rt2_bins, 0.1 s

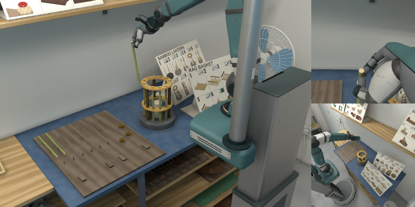R 601 85 1285, 23 43 -87, 89 -47 0, 0, tips 18 36 106, 19 56 108, 7 45 62. Base. Camera -541 906 1764, 67 -56 -48, -65 -76 -2

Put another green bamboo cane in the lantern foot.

0 129 117 131 130 128 122 255 128 128 128 128 128 128 128 128 128 128 128 128
